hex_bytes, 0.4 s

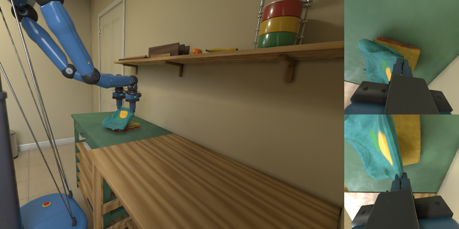R -278 245 1184, 2 100 3, 57 -4 82, 7. L -404 245 1271, 2 100 3, 57 -4 82, 7. Base. Camera 397, 2 21 98, 100 -8 0

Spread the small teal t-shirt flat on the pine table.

7FE6D06387847F07EDF128006C762C786800805F1B800800800
